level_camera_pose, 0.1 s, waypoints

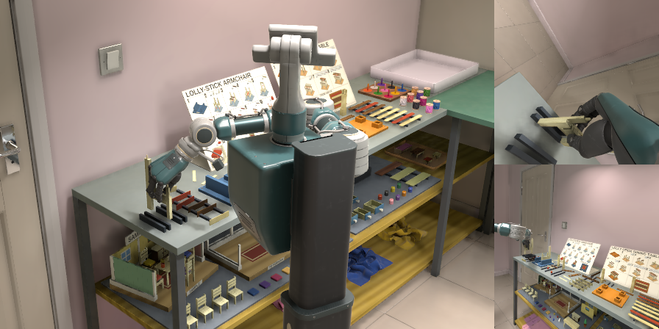R -240 945 1765, -31 91 29, -69 -1 -72, 4, tips 15 35 124, 25 54 126, 5 55 125, -10 42 56, -22 42 51. Base. Camera 1037, 0 43 90, 100 -1 0
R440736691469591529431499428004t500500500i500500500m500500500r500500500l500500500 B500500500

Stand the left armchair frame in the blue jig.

R453733703469591529430499428000t503526489i496487494m500490495r500500501
